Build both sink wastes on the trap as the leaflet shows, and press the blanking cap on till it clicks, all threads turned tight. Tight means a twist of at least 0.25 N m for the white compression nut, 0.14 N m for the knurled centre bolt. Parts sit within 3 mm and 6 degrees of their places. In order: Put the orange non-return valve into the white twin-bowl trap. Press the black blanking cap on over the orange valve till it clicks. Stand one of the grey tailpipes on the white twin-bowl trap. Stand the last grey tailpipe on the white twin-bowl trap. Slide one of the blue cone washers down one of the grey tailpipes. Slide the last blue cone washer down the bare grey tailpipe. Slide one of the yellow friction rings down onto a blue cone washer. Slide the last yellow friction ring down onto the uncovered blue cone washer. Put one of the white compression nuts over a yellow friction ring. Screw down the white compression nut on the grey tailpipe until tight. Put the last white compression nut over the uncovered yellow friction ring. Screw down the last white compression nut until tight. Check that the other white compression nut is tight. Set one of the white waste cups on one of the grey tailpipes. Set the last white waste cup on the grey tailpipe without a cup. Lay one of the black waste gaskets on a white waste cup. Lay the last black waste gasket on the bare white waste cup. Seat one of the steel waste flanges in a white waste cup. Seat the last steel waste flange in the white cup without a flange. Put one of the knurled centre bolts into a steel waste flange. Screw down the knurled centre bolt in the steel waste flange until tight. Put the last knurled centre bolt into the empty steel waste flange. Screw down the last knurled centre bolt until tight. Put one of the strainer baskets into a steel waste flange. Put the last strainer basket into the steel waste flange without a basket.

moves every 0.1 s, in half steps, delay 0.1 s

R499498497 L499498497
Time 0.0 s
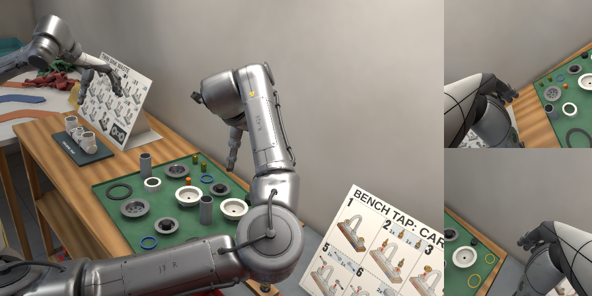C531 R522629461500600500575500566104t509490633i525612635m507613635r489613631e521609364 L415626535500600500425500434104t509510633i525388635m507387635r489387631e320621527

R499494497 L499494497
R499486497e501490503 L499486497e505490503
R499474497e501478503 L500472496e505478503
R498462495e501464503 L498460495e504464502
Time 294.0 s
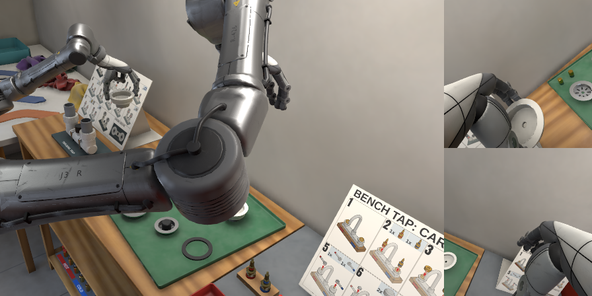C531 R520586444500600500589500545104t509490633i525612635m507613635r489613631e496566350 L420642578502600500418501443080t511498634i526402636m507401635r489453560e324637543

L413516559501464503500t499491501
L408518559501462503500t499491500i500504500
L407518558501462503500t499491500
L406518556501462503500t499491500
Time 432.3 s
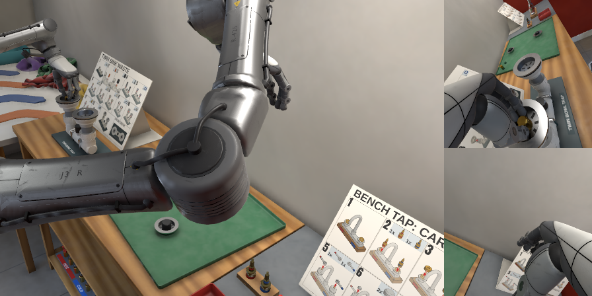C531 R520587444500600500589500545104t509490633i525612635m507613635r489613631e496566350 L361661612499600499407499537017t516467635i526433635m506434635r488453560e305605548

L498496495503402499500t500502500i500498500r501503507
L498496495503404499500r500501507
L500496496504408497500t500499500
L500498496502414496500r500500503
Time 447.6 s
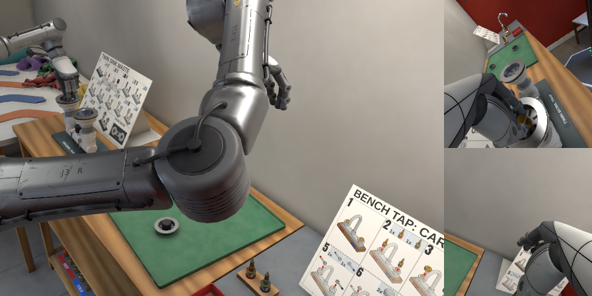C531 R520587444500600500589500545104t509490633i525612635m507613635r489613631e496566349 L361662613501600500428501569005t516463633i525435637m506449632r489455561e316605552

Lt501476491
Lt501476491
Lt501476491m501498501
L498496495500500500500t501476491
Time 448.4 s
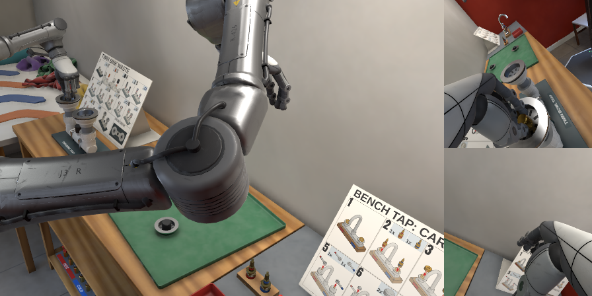C531 R520587444500600500589500545104t509490633i525612635m507613635r489613631e496566350 L362662613501600499428502569004t516463634i529437636m506449632r489453560e317605552

Lt500488496i495511496m500499501
Lt500501500i498500500m500501500
Li499498501m500499500
Lt500501500i499498500
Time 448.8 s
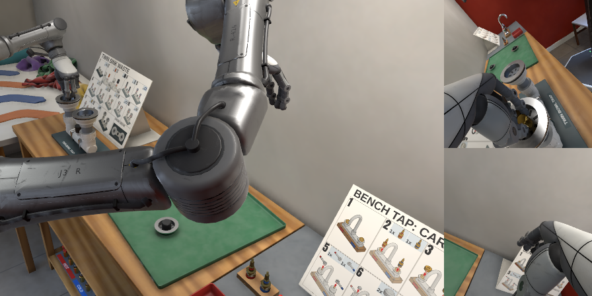C531 R520587444500600500589500545104t509490633i525612635m507613635r489613631e496566350 L362662613501600499428502569005t516464634i530436637m506450633r489453560e317605552

Lm500497500
Lt500500499i499498499
Lt499504500i499495500m501492501
Lt499508500i498493499m501482502r500502505
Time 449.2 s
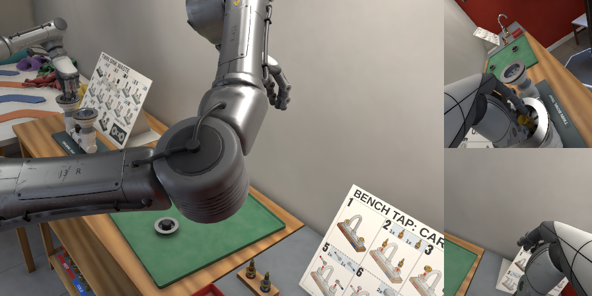C531 R520587444500600500589500545104t509490633i525612635m507613635r489613631e496566350 L362662613501600499428502570009t516466634i529434636m506449632r489453560e317605552

Li498496500m501479503r500503507
Lt500503500i499499499m501480502r500503507
Li499499500m500492502r500501506
Lt500502501m500494503r500500504
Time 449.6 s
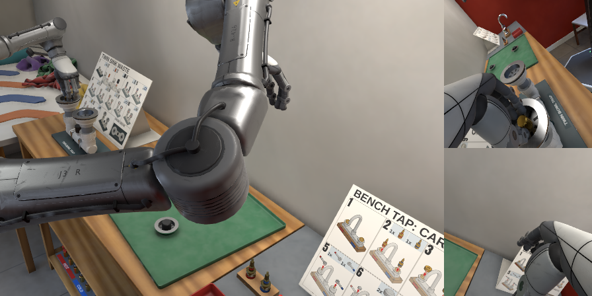C531 R520586444500600500589500545104t509490633i525612635m507613635r489613631e496566350 L361662612501600499428501569023t515470633i526430635m507430633r489457567e317605552

Lt500500501i499500500m500498502r500500503
Lt500497500i499503499
Lt501490498i499506499m500501500r500500498
Lt501483496i499509498m499504499r500500497
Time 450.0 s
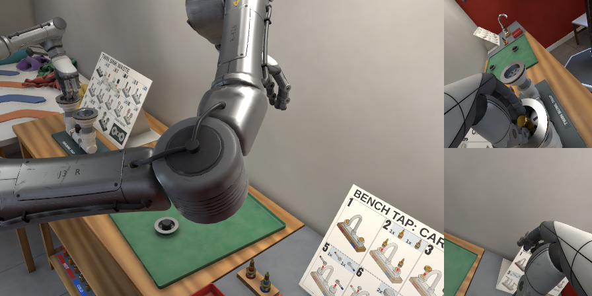C531 R520587444500600500589500545104t509490633i525612635m507613635r489613631e496566350 L361662613501600499428502569021t516468634i525431635m507431634r489457571e317605552

Lt501487497r500500497
Lt499505501i501496501m500498502r500500502
L501498494501498503500t499507501i501495501e508524498
Lt499508502i501494501e514538496
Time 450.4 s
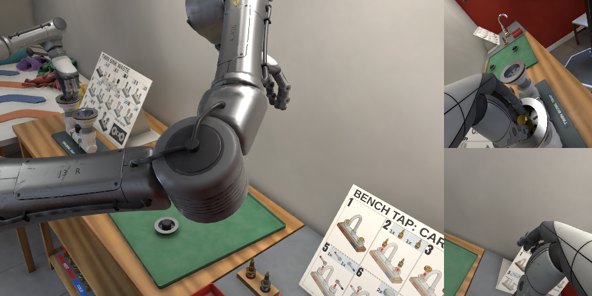C531 R520586444500600500589500545104t509490633i525612635m507613635r489613631e496566350 L361662613501600499428501569017t516465633i525432635m506433634r489457570e317605552

L500500496t499503501i500498500m500496501e518538496
Le515522497
Lt500499500m500495502
Lm500494502
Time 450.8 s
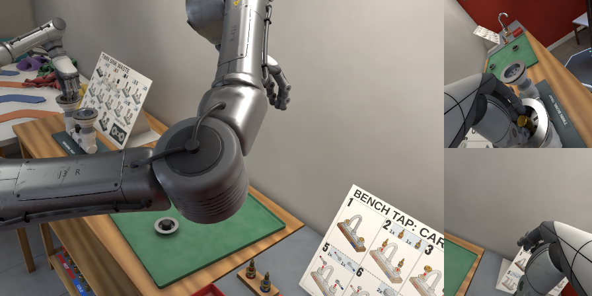C531 R520586444500600500589500545104t509490633i525612635m507613635r489613631e496566350 L362662613500600499427501569022t515469635i526430635m507433634r489456571e319611551

hold
Li500501500m500493502
L500498496m500493503
L498488495502500501500
L497474494t500501500i500499500m501491503e490478501
L507460495502496501500t499503500i500496500m501490502e493468505
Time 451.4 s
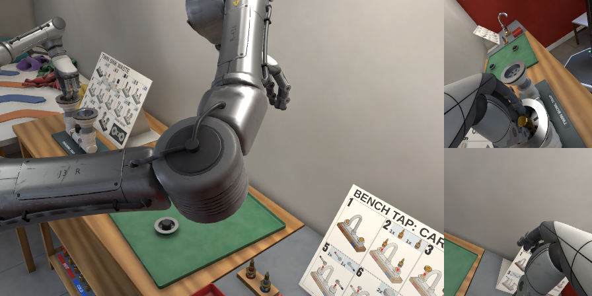C531 R520587444500600500589500545104t509490633i525612635m507613635r489613631e496566350 L361661612500600500427500569022t515469635i526430635m507430636r489456571e318611551

L525450496500494500500m500495500e508472507
L554448498501488498500i500498500m500502498
L577452501501482498500
L593460501500478500500m500504499
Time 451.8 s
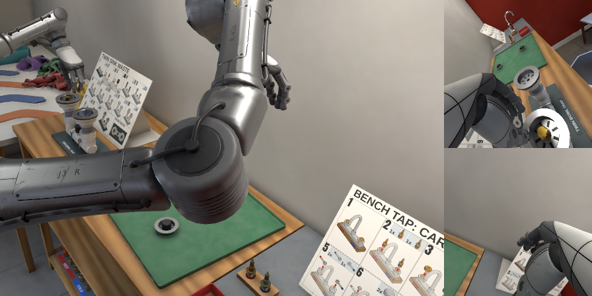C531 R520586444500600500589500545104t509490633i525612635m507613635r489613631e496566350 L369651613500600500423500564030t515471635i526427635m507424636r489456571e318606552

L602466497500478500500
L605468491501478498500
L603468486501476498500
L605468482501476498500
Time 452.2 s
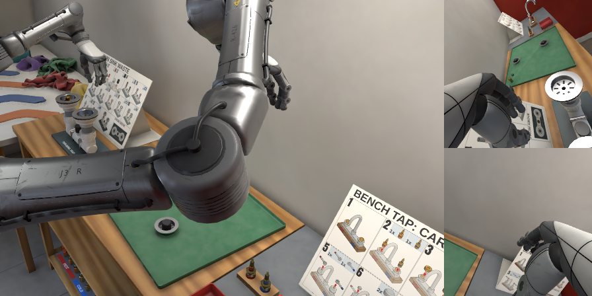C531 R520587444500600500589500545104t509490633i525612635m507613635r489613631e496566350 L391644613499600500414500551028t515471635i526427635m507427635r489456571e326606555

L605470480501478498500
L604470477501478498500
L604470473501478498500
L604470468501476498500
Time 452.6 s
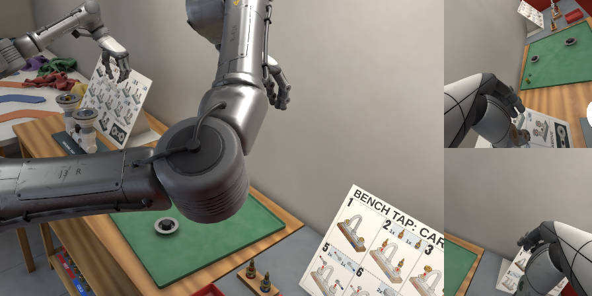C531 R520587444500600500589500545104t509490633i525612635m507613635r489613631e496566350 L413639609499600499407499536028t515471635i526427635m507427635r489456571e336607556

L602470464503478499500
L599474461503478499500
L599478456502478496500
L601486453502478496500e557510497
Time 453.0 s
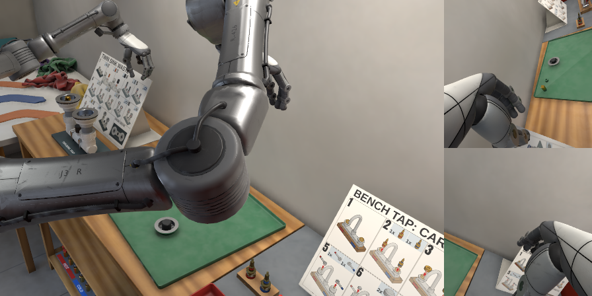C531 R520587444500600500589500545104t509490633i525612635m507613635r489613631e496565350 L434633602499600500402499520028t515471635i526427635m507427635r489456571e346608556

L600492450501478498500e560510494
L598498446501478498500
L595504443501478498500
L589520442501478498500
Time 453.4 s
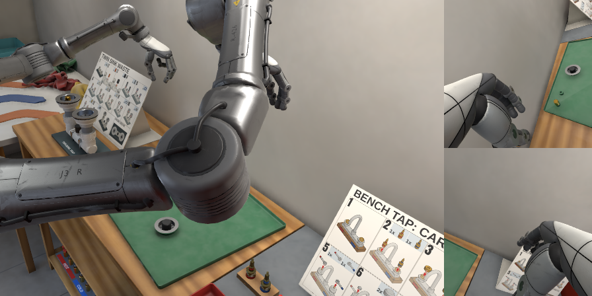C531 R520587444500600500589500545104t509490633i525612635m507613635r489613631e496565350 L455632592499600500400499505028t515471635i526427635m507427635r489456571e358610556

L585536440501480498500
L577552442501482498500
L572564444501482498500
L564574446503484499500
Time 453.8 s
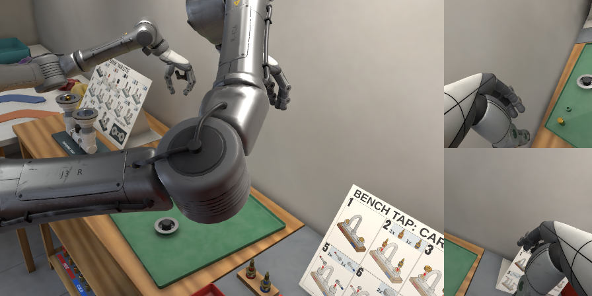C531 R520587444500600500589500545104t509490633i525612635m507613635r489613631e496565350 L473641581499600499400499490028t515471635i526427635m507427635r489456571e369616552

L558580448503486499500
L545590456500488500500
L531600469500490500500
L514606483
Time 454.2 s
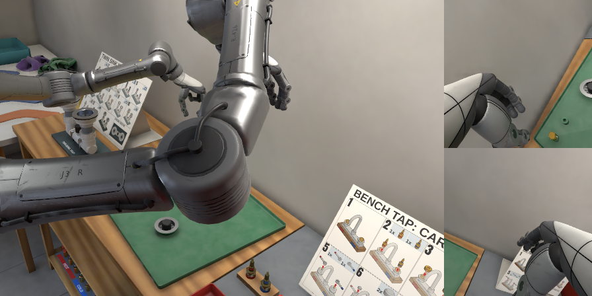C531 R520587444500600500589500545104t509490633i525612635m507613635r489613631e496565350 L484658572499600499402499480028t515471635i526427635m507427635r489456571e377626546

L503604490
L497594496
L496578498
L496558498
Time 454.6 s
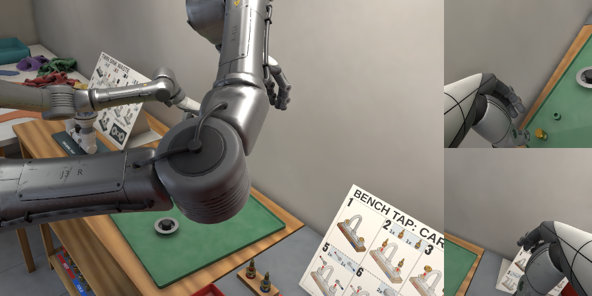C531 R520587444500600500589500545104t509490633i525612635m507613635r489613631e496565350 L486678571499600499402499479028t515471635i526427635m507427635r489456571e378635540

L497538496
L496520498
hold
hold
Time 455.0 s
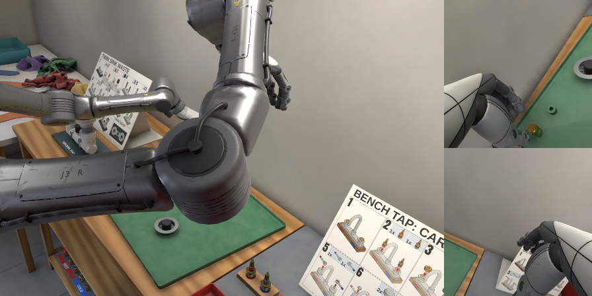C531 R520587444500600500589500545104t509490633i525612635m507613635r489613631e496565350 L486686571499600500402499479028t515471635i526427635m507427635r489456571e378639538

hold
L501508498
L503520499
L503530499
L501536498
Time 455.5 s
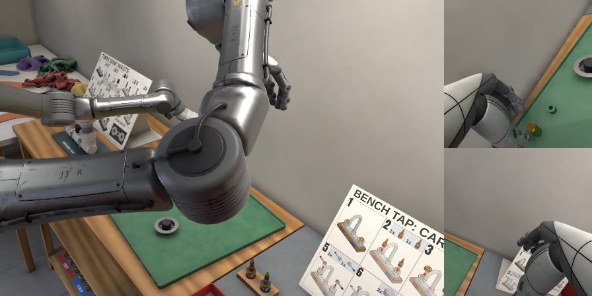C531 R520587444500600500589500545104t509490633i525612635m507613635r489613631e496565350 L486688571499600500402499479028t515471635i526427635m507427635r489456571e379640537

L499538497
L499532497
L499522497
L498512499
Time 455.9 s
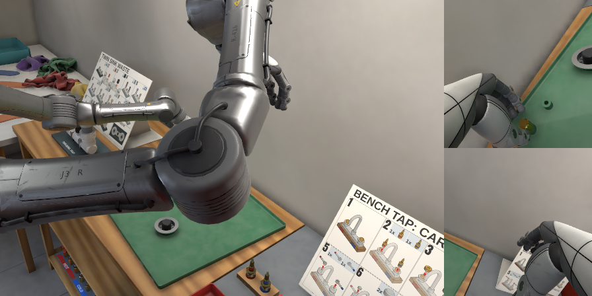C531 R520587444500600500589500545104t509490633i525612635m507613635r489613631e496565350 L487696571499600500402499479028t515471635i526427635m507427635r489456571e380642535

L496506498
hold
hold
Lt500497500i500501500m500502500
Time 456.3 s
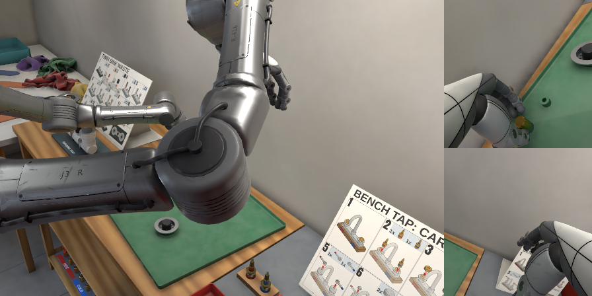C531 R520587444500600500589500545104t509490633i525612635m507613635r489613631e496565350 L487698571499600500402499479028t515471635i526427635m507427635r489456571e380643535

Lt501494500i500504500m500505500
Li500504500
Lt501494500i500505500m500505500
Lt501495500i500505500m500505500
Lt501495500i500505500m500505500
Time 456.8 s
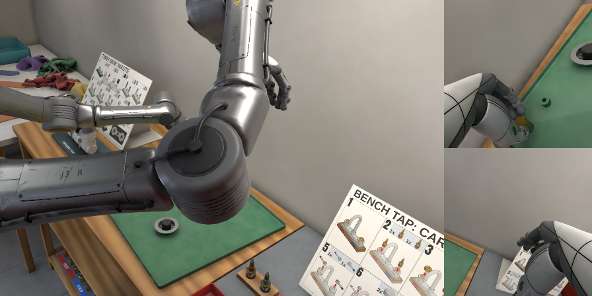C531 R520587444500600500589500545104t509490633i525612635m507613635r489613631e496565350 L487698571499600500402499479018t516466635i526431635m507432635r489456571e380643535

Lt500500499i500505500m500501500
Li500505500
Lt501495499i500501500m500502499
Lt501489498i499501499m499505498r500500499
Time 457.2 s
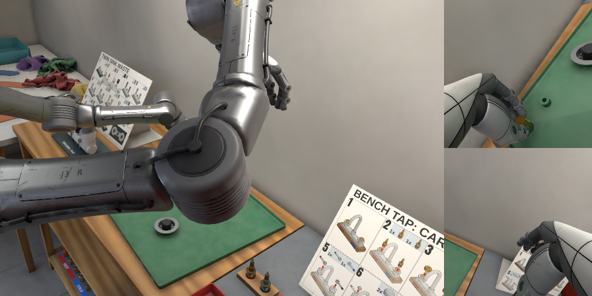C531 R520587444500600500589500545104t509490633i525612635m507613635r489613631e496565350 L487698571499600500402499479014t516466635i526436636m507434636r489456571e380643535

Lt502486497i499502498m499506498r500500497
Lt501488497i499504498
Lt501490497r500500497
Lt501490497r500500497
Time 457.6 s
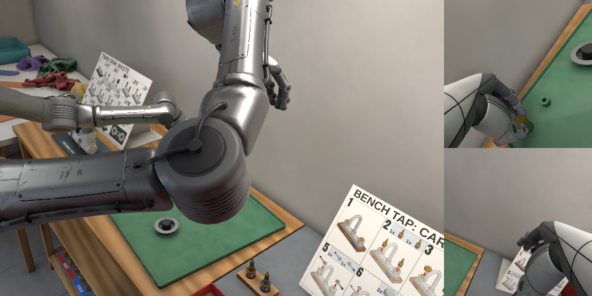C531 R520587444500600500589500545104t509490633i525612635m507613635r489613631e496565350 L486698571499600500402499479012t516463635i526435635m506435636r489456569e380643535

Lt501490497r500500497
L499494497
L499484497t501490497r500499497
L498470499t500490497
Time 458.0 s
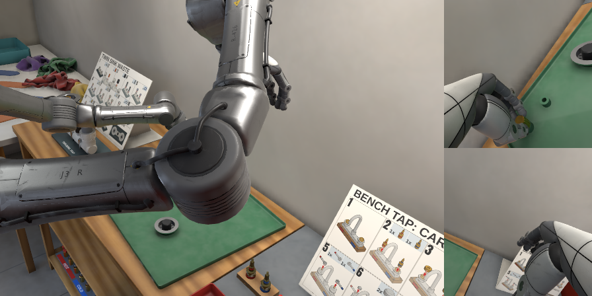C531 R520587444500600500589500545104t509490633i525612635m507613635r489613631e496565350 L487698571499600500402499479011t516463635i526436635m506435636r489456565e380643535

L498450499t500490497r500499497
L499430497t500490497r500499497
L497410496t500489497i499505499m500507497
L496398498t500488497i499506499r500499499
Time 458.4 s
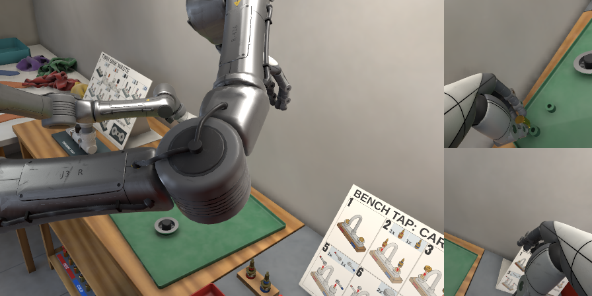C531 R520587444500600500589500545104t509490633i525612635m507613635r489613631e496565350 L487689571499600500402499479011t516463634i526436635m506435636r489455562e379640537

L496390498t500486496i499506498m500508497r499499499
L494386499t500486496
L479388500498496499500t500486496e496454528
L460394506498490499500t500487495e479458530
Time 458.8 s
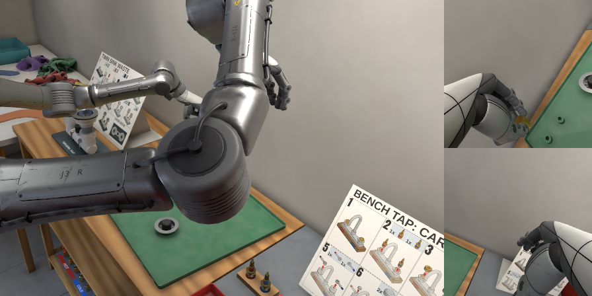C531 R520587444500600500589500545104t509490633i525612635m507613635r489613631e496565350 L486667571500600500402500479011t516463635i526436635m507435636r489454560e378632542

L435408510499484502500t500487495e460468528
L414426512499480502500t500487495m500508496e442478527
L400444511499478502500t500487496
L395456513499476502500t500487496
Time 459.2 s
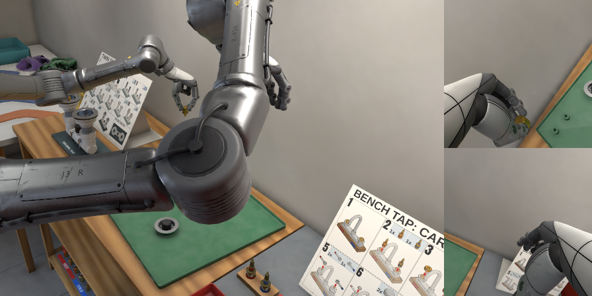C531 R520587444500600500589500545104t509490633i525612635m507613635r489613631e496565350 L474648573500600500405500469011t516463634i526436635m507435636r488454560e368626548

L391466511499474502500t500487496
L389476507499472502500t500486496
L385488506499470502500t500486496
L383496505497468501500t500486496
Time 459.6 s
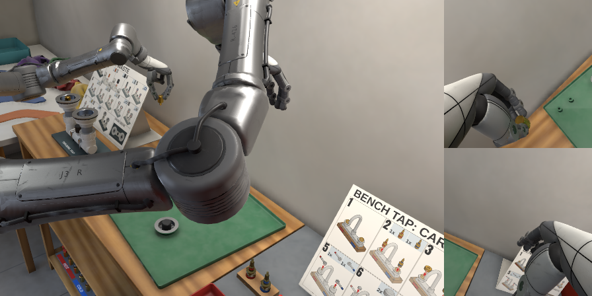C531 R520587444500600500589500545104t509490633i525612635m507613635r489613631e496566350 L452641575500600501412501452011t516463634i526436635m507435635r488454560e349625552

L383502505497466501500t500486496
L383508505499466502500t500487496
L386512504499464502500t500487496
L388514505500464504500t500487496
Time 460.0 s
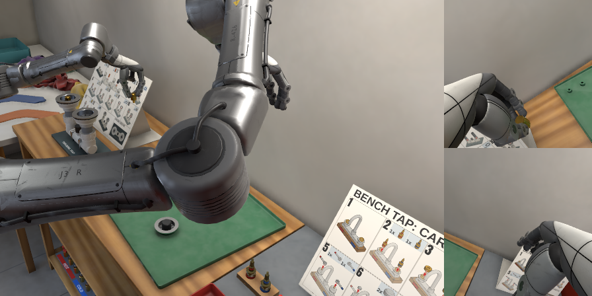C531 R520586444500600500589500545104t509490633i525612635m507613635r489613631e496566350 L428641577501600500426501433011t516463634i526436635m507435635r488454560e327625549

L390514506498462504500t500487496
L394514506499462502500t499487496
L400514507501462503500t499487496
L407516508501464503500t499487496
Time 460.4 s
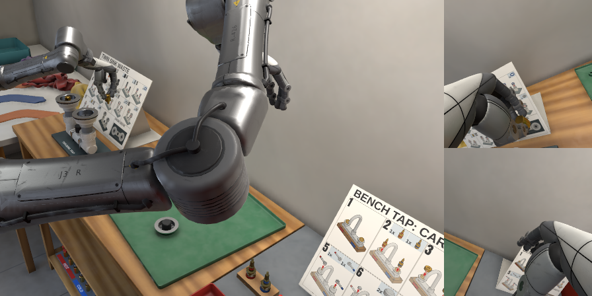C531 R520587444500600500589500545104t509490633i525612635m507613635r489613631e496566350 L406643578501600500446501416011t516463634i526436635m507435635r488454560e310627543

L419516506499470502500t499487496
L434516505499474502500t499487496
L456518501501482503500t499487496
L477522501t499487496
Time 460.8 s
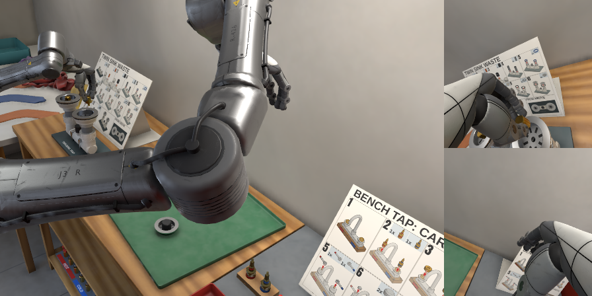C531 R520586444500600500589500545104t509490633i525612635m507613635r489613631e496566350 L389647580501600500466501406011t516463634i526436635m507435635r488454560e300631536

L491514500499496502500t499487496
L496504498499498502500t499487496
L497498496t499487496
Lt499487496
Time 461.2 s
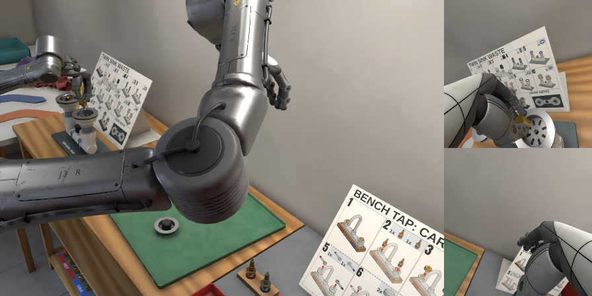C531 R520587444500600500589500545104t509490633i525612635m507613635r489613631e496566350 L386650581500600500471500404011t516463634i526436635m507435635r488454560e298632534

Lt499487496
Lt499487496
L499498497t499487496
L501502498t499487496
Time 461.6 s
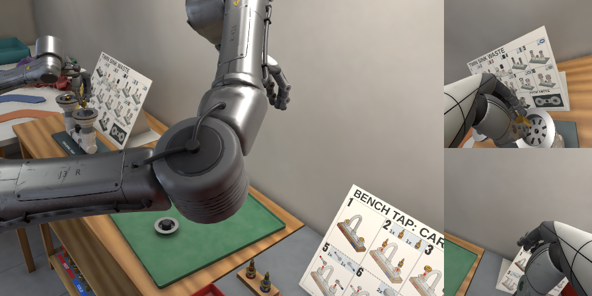C531 R520587444500600500589500545104t509490633i525612635m507613635r489613631e496566350 L386650580500600500470500404011t516463634i526436635m507435635r488454560e298632534

L499504497t499487496
L500506496t499487496
L500508496t499487496
L499508497t499487496
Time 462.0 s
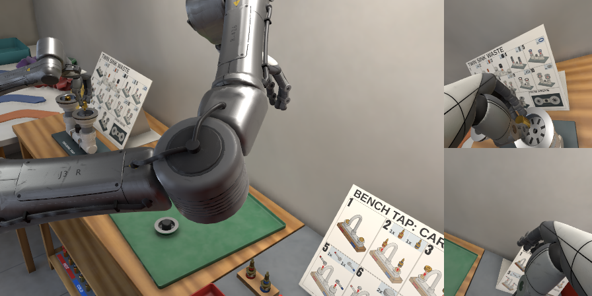C531 R520587444500600500589500545104t509490633i525612635m507613635r489613631e496566350 L386652580500600500470500404011t516463634i526436635m507435635r488454560e298633534

L497508496t499487496
L497508496t499487496
L499508497t499487496
L499508497t499487496
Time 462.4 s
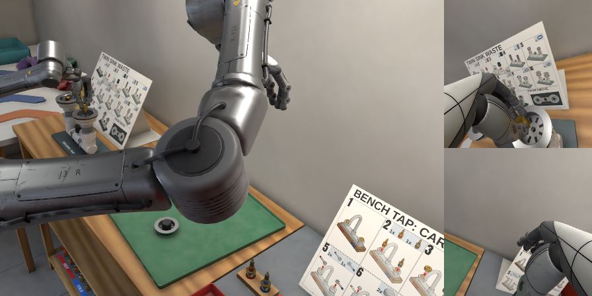C531 R520587444500600500589500545104t509490633i525612635m507613635r489613631e496566350 L386654580500600500470500404011t516463634i526436635m507435635r488454560e298634533

L499508497t498487496
L499508497t498487496
L499508497t498487496
L497508496t498487496
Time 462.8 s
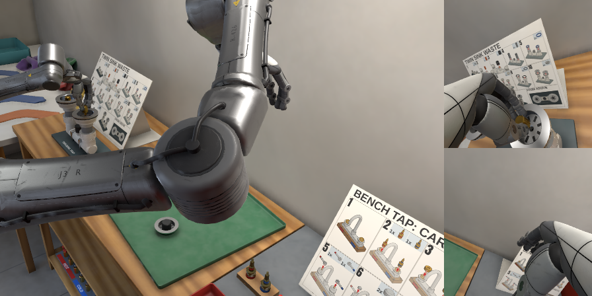C531 R520587444500600500589500545104t509490633i525612635m507613635r489613631e496566350 L386656581500600500470500404011t516463634i526436635m507435635r488454560e298635532

L497508496t498487496
L499508497t498487496
L499508497t498487496
L499508497t498487496
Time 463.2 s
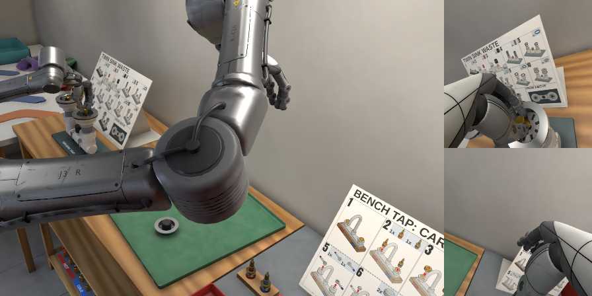C531 R520587444500600500589500545104t509490633i525612635m507613635r489613631e496566350 L386659581500600500470500404011t516463634i526436635m507435635r488454560e297636532

L499508497t498487496
L499508497t498487496
L499506497t498487496
L499502497t498486496i499504499
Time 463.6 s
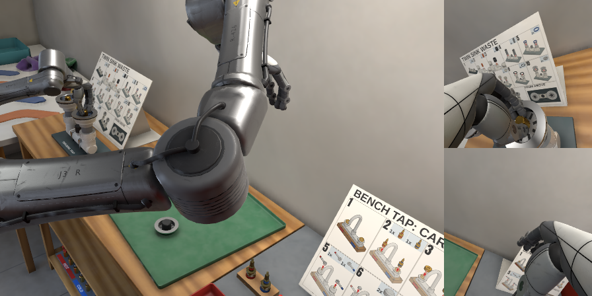C531 R520586444500600500589500545104t509490633i525612635m507613635r489613631e496566350 L386661581500600500470500404011t516463635i526437635m507436635r488454560e297637531

L499498497t498486496
Lt498486496
Lt498486496
Lt498486496
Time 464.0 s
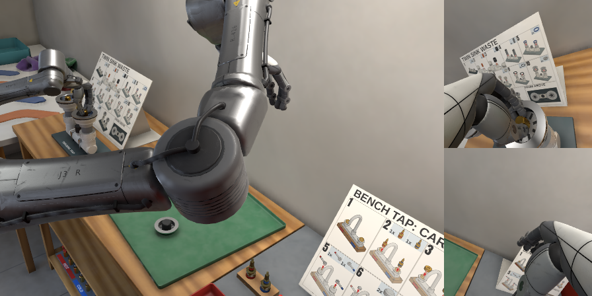C531 R520587444500600500589500545104t509490633i525612635m507613635r489613631e496566350 L386661581500600500470500404011t516463635i526437635m507436635r488454560e297637531

Lt498486496
Lt498486496
L499498497500508500500t498485495m500508497
L500498496500526500500t498484495
L500498496500550500500t498484495
L499498497500580500500t498485495i499505498
